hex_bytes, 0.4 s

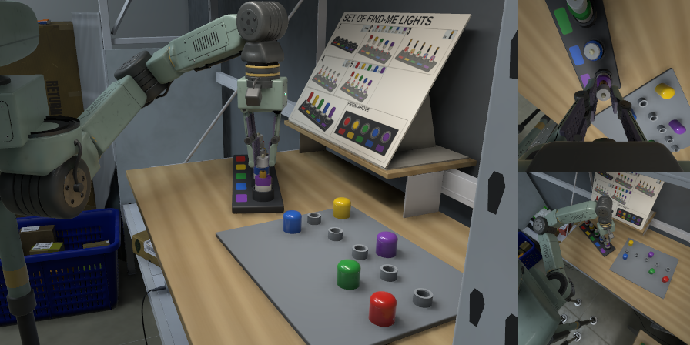R 7 273 881, 0 100 0, 97 0 -23, 22. Base. Camera 376, 0 33 94, 100 1 0

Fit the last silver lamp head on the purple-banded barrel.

80C7FC8E9800800800E64800800800
